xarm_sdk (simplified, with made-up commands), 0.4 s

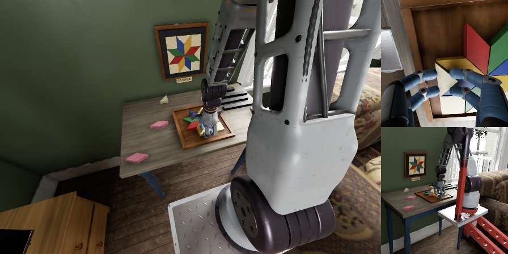R 667 -30 29, 0 0 -100, 100 -6 0, 20, tips 18 -19 131, 18 17 131, -18 17 131, -18 -17 131. Camera 305 167 541, 62 -19 -76, -29 -96 0
arm.set_servo_cartesian([666.8, -30.5, 29.1, 180.0, -0.1, 86.6])
arm.set_gripper_position(137)
arm.move_thumb(17.9, -19.4, 130.7)
arm.move_index(18.4, 16.9, 131.4)
arm.move_middle(-18.4, 16.9, 131.5)
arm.move_ring(-18.4, -17.3, 131.4)

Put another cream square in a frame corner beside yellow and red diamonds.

arm.set_servo_cartesian([664.7, -44.0, 44.8, 180.0, -0.1, 84.8])
arm.set_gripper_position(217)
arm.move_thumb(18.0, -26.3, 130.5)
arm.move_index(18.4, 24.7, 131.3)
arm.move_middle(-18.4, 25.6, 131.2)
arm.move_ring(-18.4, -25.0, 131.2)
